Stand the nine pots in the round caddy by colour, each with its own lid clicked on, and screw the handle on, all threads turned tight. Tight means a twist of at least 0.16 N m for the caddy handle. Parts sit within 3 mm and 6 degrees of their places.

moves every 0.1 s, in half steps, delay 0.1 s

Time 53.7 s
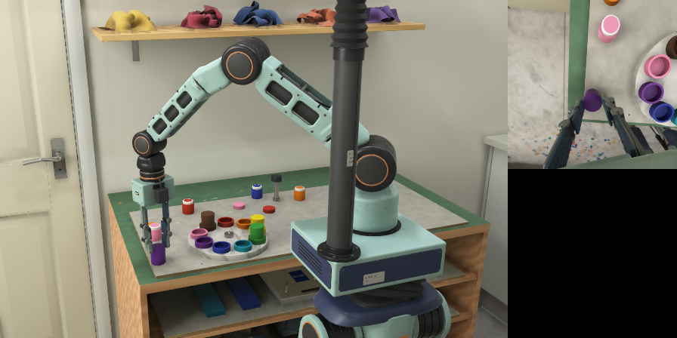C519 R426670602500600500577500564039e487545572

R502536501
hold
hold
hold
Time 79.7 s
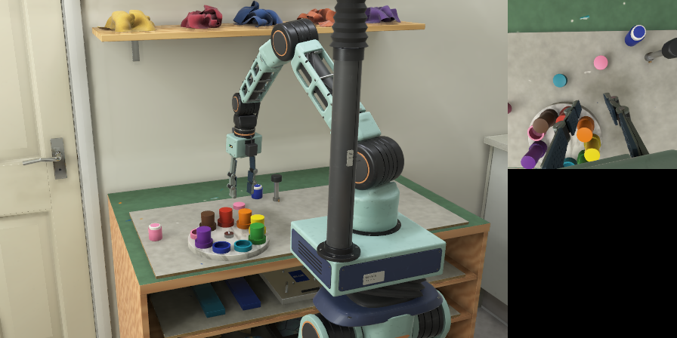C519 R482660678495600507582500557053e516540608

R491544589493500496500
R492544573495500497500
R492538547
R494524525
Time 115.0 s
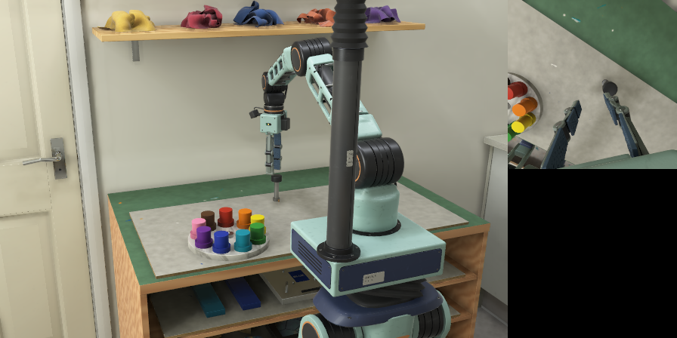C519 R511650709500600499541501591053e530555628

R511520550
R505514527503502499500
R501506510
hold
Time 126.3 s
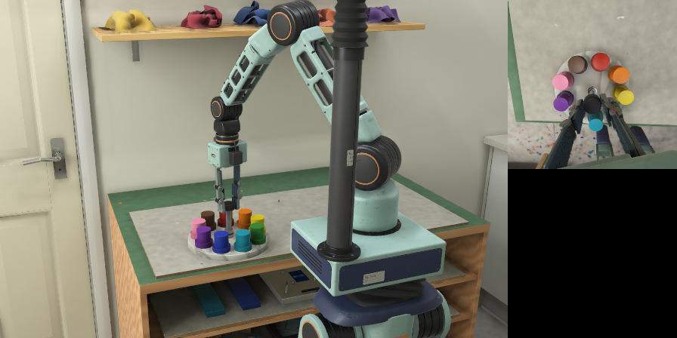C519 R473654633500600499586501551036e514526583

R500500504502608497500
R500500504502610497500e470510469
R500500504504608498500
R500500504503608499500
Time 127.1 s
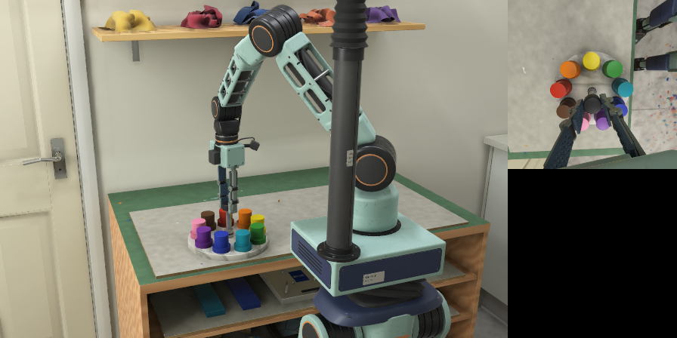C519 R473655633500600499545500411036e504529573

R502498504501610498500e466520467
R502498504501610498500
R502498504502610497500
R501498503502610497500
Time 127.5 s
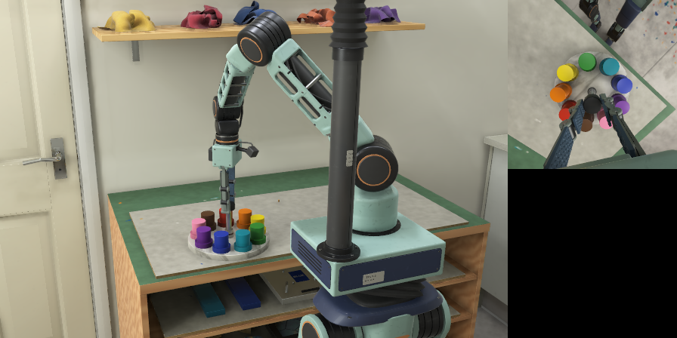C519 R473655633499600499465499406036e497533567

R501498503504608498500
R501498503503602499500
R501498503503562499500
R501498503501522498500
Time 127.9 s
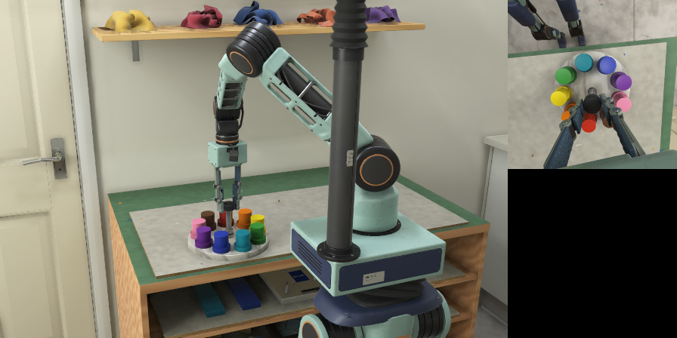C519 R473655633499600499409499458036e491539561

hold
hold
R501498503503454499510
R501498503501410498509
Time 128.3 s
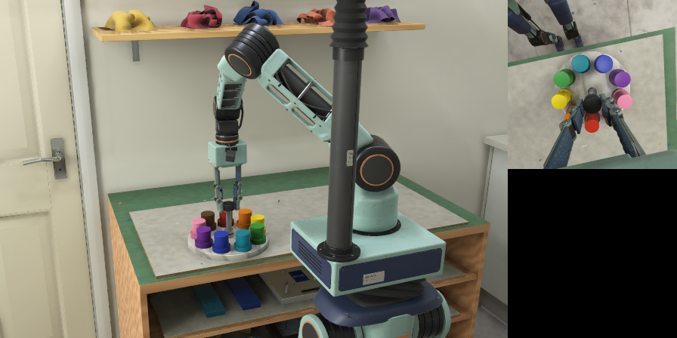C519 R473655633500600499410499456036e491539561

R502500501500394500500
R500502500500392500500
R501500498500392500500e524482522
R499500497498394499500
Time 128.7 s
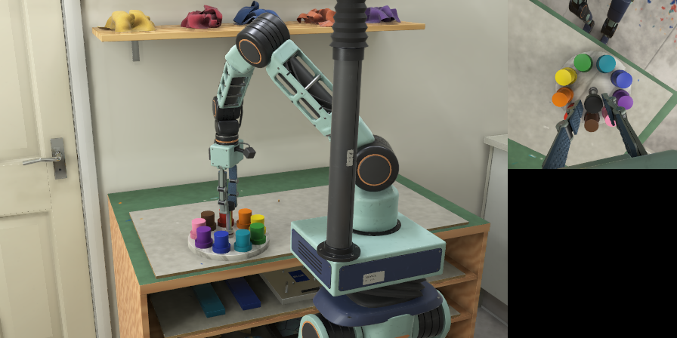C519 R473655634500600500469500405045e496534566

R499500497498396499500
R500500500499394502500
R502500501499394502500
R500500500500394500500
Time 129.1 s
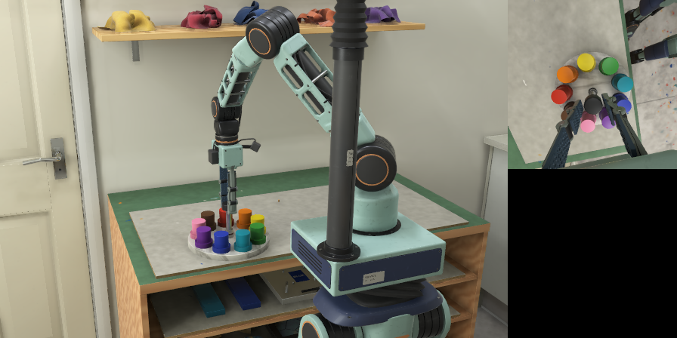C519 R473655634500600500555500417045e504529573

R498500499500394500500
R501500498498394499500
R502500501497394501500
R499500502499394502500e521494520
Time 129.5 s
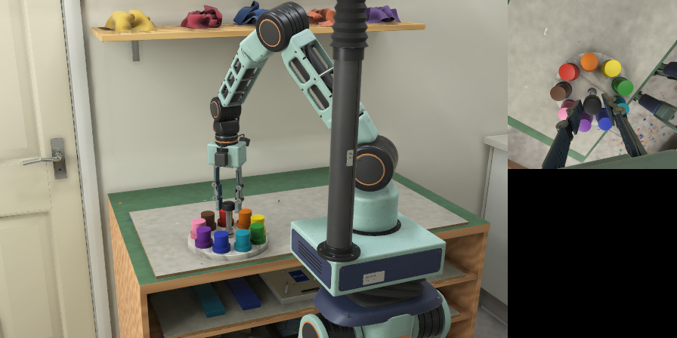C519 R473655634500600500596500473045e508527577

R500500500500394500500
R499500497498396499500
R500500500497396501500
R500500500499394502500
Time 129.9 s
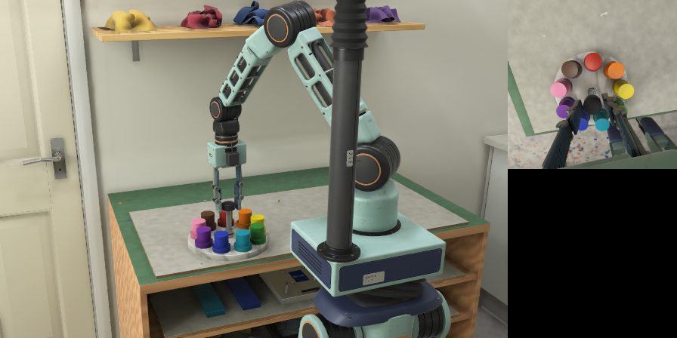C519 R473655634500600500581500559045e514526583

R500500500500394500500
R500500500500394500500
R500500500497394501500
R500500500497394501500
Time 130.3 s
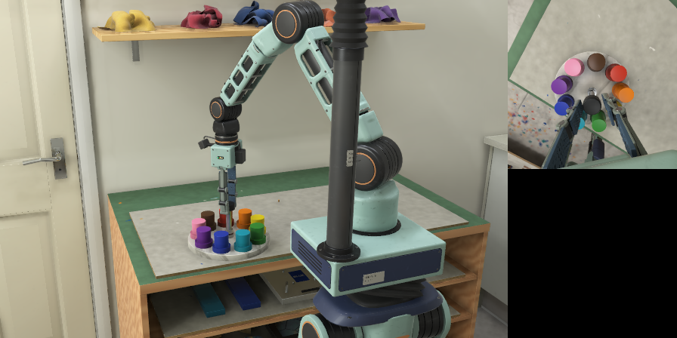C519 R473655634500600500523500597045e517525586

R500500500500394500500
R500500500500408500487e511498512
R500500500500484500500
R500500500500566500500
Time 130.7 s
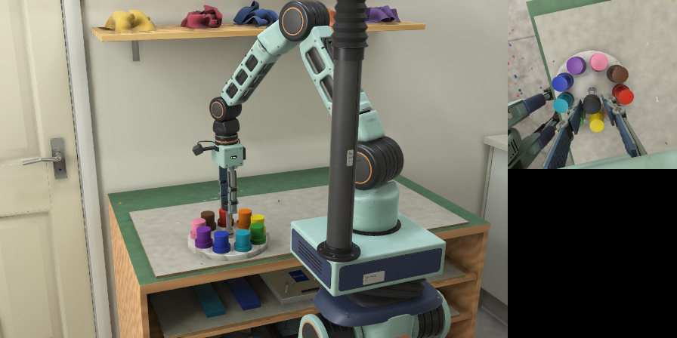C519 R473655634500600500457500590041e521525591

R497500501502604501500
R497500501502610501500
R499500502503610499495
R499500502501610498500
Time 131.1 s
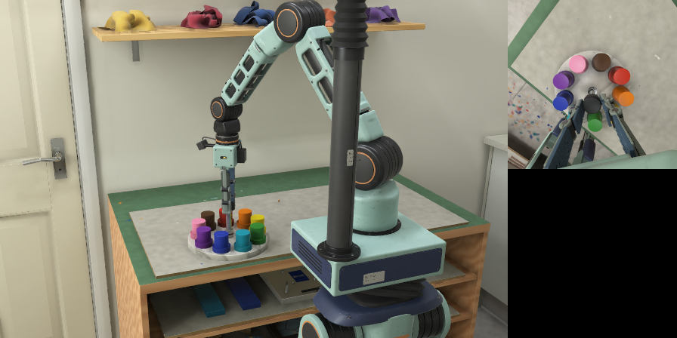C519 R473655633500600500529500596036e518525587

R498500503503610499500
R498500503503610499500
R498500503503608499500
R500500504503608499500e471508470
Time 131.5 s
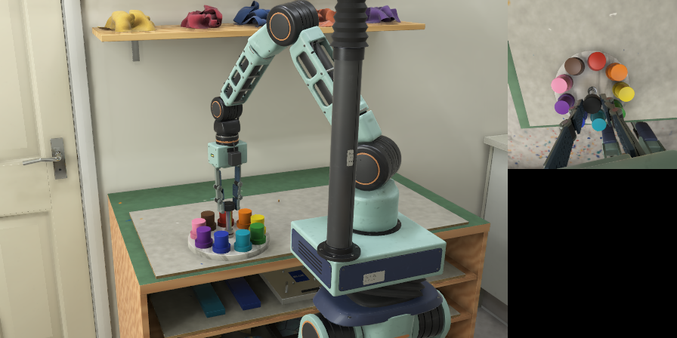C519 R473655633500600499590501543036e514526583

R500500504504608498500
R500500504502610497500
R500500504501610498500
R501500506501610498500
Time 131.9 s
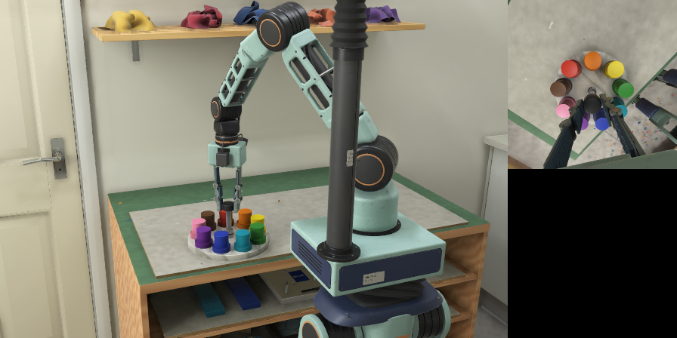C519 R473655633500600499593500463036e508527577

R501500506503610499500
R501500506502610497500
R502500504501610498500
R502500504503608499500
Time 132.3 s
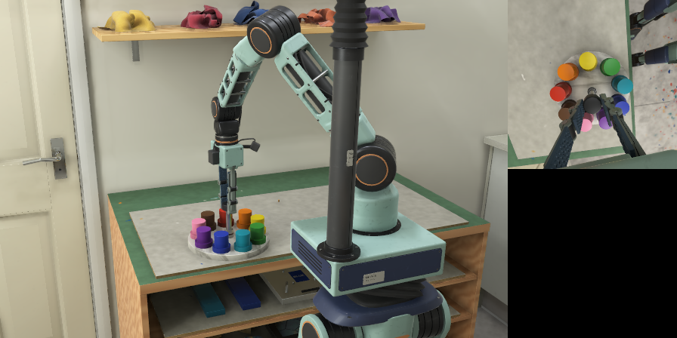C519 R473655633500600499526499403036e501530571

R502498504503610499500e466520467
R502498504501610498500
R502498504502610497500
R502498504502610497500
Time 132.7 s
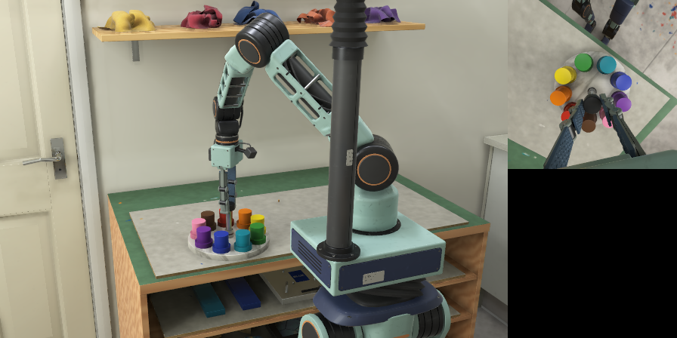C519 R473655633499600499456499410036e496534567

R501498503503610499500
R501498503504600498500
R501498503504562498500
R501498503501522498500
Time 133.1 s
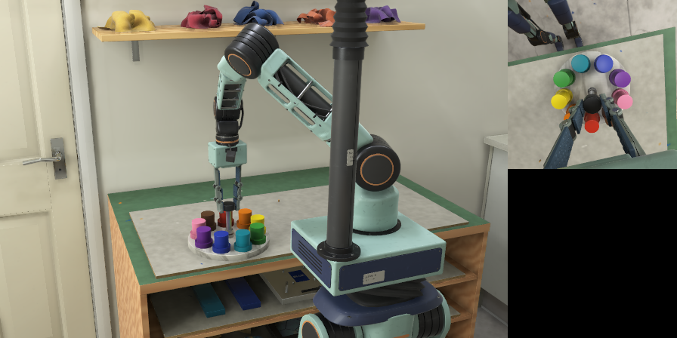C519 R473655633500600500406499465036e490539561

R501498503501504498500
hold
hold
R501498503500454500510
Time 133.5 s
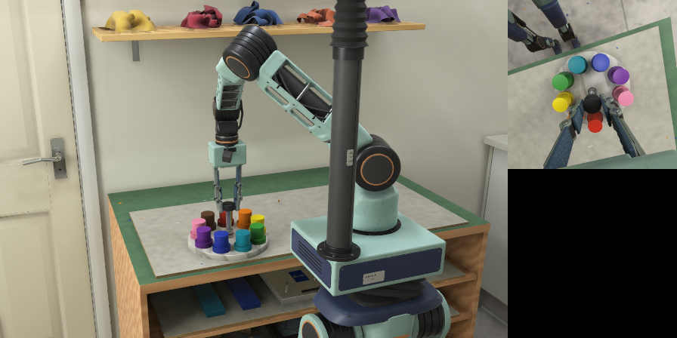C519 R473655633500600500405500469036e489540560

R501498503500408500509
R502500501500392500500
R499500497500390500500e525480520
R499500497500392500500
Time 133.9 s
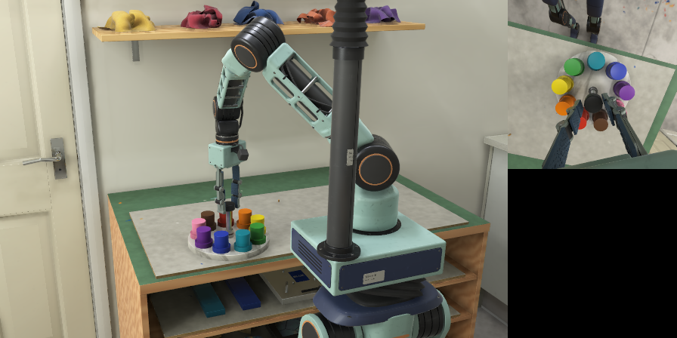C519 R473655634500600500442500418046e494536564

R500500500500392500500
R502500501500392500500
R500500500498392499500
R499500497498390499500
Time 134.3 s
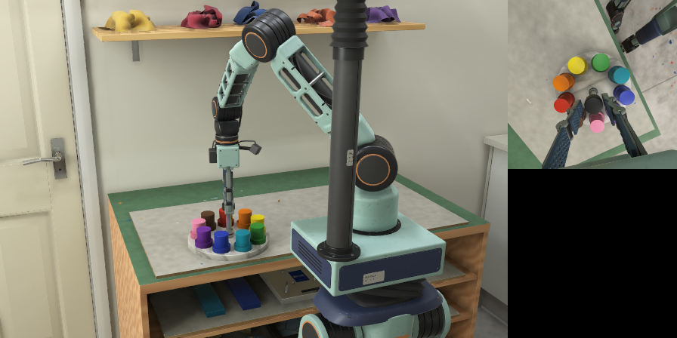C519 R473655634500600500521500402046e500531569

R500500500499392502500
R500500500499394502500
R500500500497392501500
R500500500498392499500
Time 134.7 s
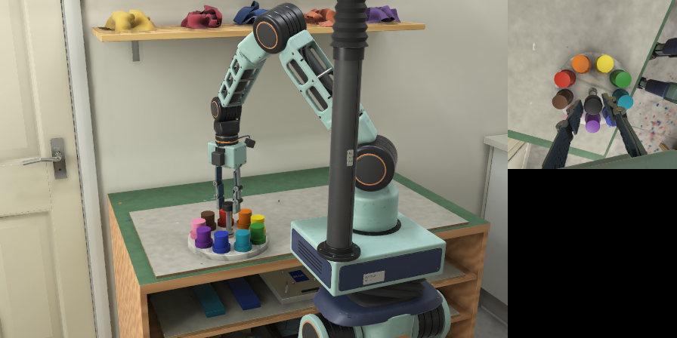C519 R473655634500600500586500449046e506528575

R500500500500390500500e519492519
R501500498499392502500
R501502498497394501500
R500500500500392500500
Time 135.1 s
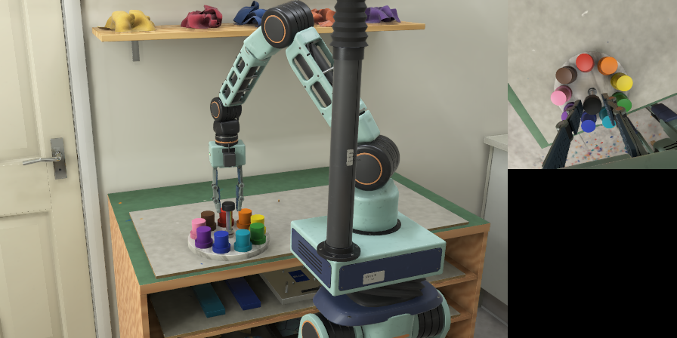C519 R473655634500600500596500529046e511526580

R498500499500392500500
R500500500497392501500
R502500501497392501500
R500500500499392502500e518498516
